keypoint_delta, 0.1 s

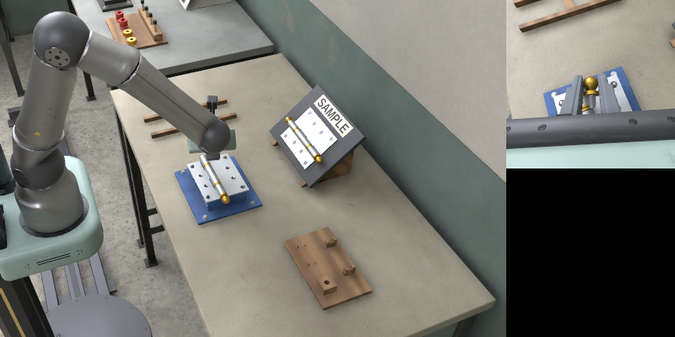R -101 932 1106, -9 71 70, 99 -1 13, 18. Base. Camera 1037, 0 68 74, 100 -1 0

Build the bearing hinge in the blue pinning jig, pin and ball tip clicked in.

R490505534487501492449501494
